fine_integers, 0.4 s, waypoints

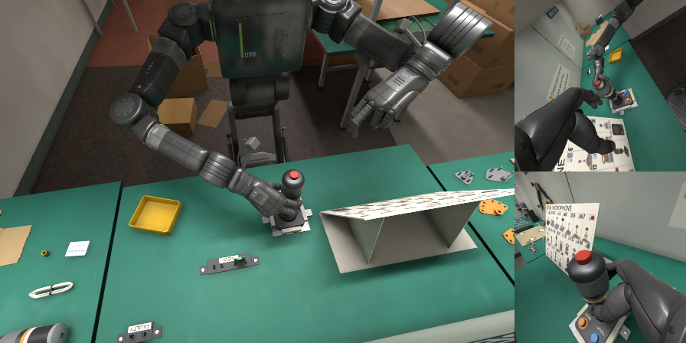R 518 -1 136, -32 63 -71, 90 44 -1, 47, tips 16 16 124, 24 78 125, 6 78 124, -10 42 56, -22 41 52. L 460 192 321, 0 0 -100, -27 96 0, 75, tips 15 -2 124, 23 -92 125, 6 -92 125, -10 -40 66, -22 -39 59. Base. Camera 854 -130 734, -59 7 -81, 16 99 -2
51796,-69,13558,-12890,-20486,-5184,4744,1563,1571,12436,2406,7829,12538,604,7801,12447,-1020,4184,5627,-2164,4051,5159,45971,19234,32066,4349,-31073,35,7547,1468,-152,12447,2331,-9179,12525,589,-9220,12538,-1011,-4005,6573,-2168,-3939,5936,0,0,0

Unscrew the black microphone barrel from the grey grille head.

51959,113,13536,-7218,-22576,-2961,3244,1665,5077,11435,2208,5936,12140,605,6105,12048,-1060,4201,5577,-2147,4121,5096,46045,19217,32042,4345,-31061,43,7575,1475,-131,12443,2328,-9199,12523,585,-9240,12539,-1013,-4006,6576,-2129,-3929,5860,-5,-1,-3
